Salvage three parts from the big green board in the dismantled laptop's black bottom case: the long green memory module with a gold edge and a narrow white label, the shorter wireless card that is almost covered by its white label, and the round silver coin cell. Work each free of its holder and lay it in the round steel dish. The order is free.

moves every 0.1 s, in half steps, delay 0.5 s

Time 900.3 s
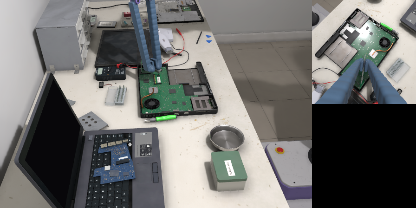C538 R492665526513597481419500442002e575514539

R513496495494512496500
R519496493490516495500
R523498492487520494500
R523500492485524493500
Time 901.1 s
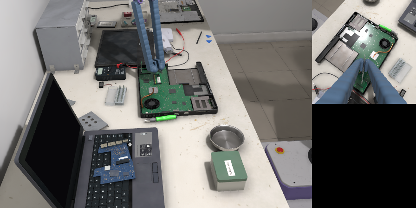C538 R495665524514596476413500450002e576513542

R499506503493532498500
R496506501495530498500
R498502501496526499500
R498500501496520501500
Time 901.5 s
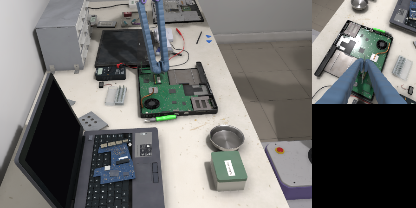C538 R498666523511592463405500470002e578511549

R499500503498514501500
R501500502
hold
hold
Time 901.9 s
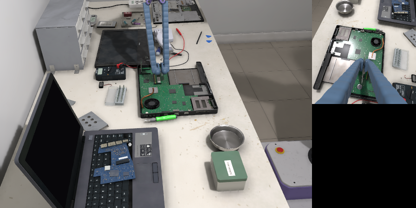C538 R498668523503590456400500493002e580508554

hold
R500500500
R500502500
R500504500
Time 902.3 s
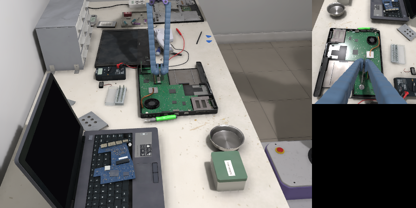C538 R497669524499589455400500501002e581507555

hold
R503500501
hold
hold
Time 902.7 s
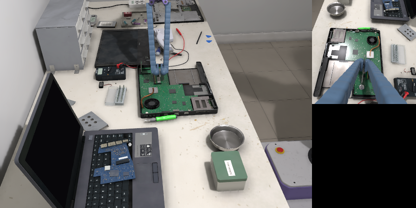C538 R497669524500589455400500501002e580508555

hold
R501498504
R502498506502500499500
R502498506504500501500
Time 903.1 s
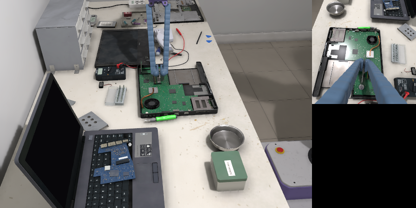C538 R497670524500589455400500501002e580508555

R501500504506500500500
R501502504511500500500
R501506504515500499500
R502504499515500499500
